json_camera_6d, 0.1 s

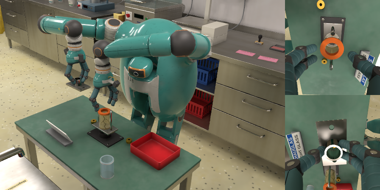R -291 -66 1353, -3 89 46, 68 -32 66, 23, tips 0 -20 145, 12 20 146, -12 19 146. L -156 39 1232, -3 89 46, -68 32 -66, 58, tips 0 38 146, 12 -37 147, -12 -37 147. Base. Camera 763, 3 -89 -46
{"right": {"position": [-0.291, -0.066, 1.353], "rotation": [-0.733, -0.335, 0.592, 0.679, -0.319, 0.661], "gripper": 0.023, "thumb": [0.000, -0.020, 0.145], "index": [0.012, 0.020, 0.146], "middle": [-0.012, 0.019, 0.146]}, "left": {"position": [-0.156, 0.039, 1.232], "rotation": [0.730, 0.334, -0.596, -0.682, 0.317, -0.659], "gripper": 0.058, "thumb": [0.000, 0.038, 0.146], "index": [0.012, -0.037, 0.147], "middle": [-0.012, -0.037, 0.147]}, "base": [0.000, 0.000, 0.000]}

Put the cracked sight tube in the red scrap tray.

{"right": {"position": [-0.291, -0.066, 1.352], "rotation": [-0.733, -0.336, 0.592, 0.680, -0.319, 0.660], "gripper": 0.008, "thumb": [0.000, -0.003, 0.137], "index": [0.012, 0.006, 0.141], "middle": [-0.012, 0.006, 0.141]}, "left": {"position": [-0.157, 0.062, 1.244], "rotation": [0.730, 0.335, -0.596, -0.683, 0.317, -0.658], "gripper": 0.058, "thumb": [0.000, 0.038, 0.146], "index": [0.012, -0.037, 0.147], "middle": [-0.012, -0.037, 0.147]}, "base": [0.000, 0.000, 0.000]}
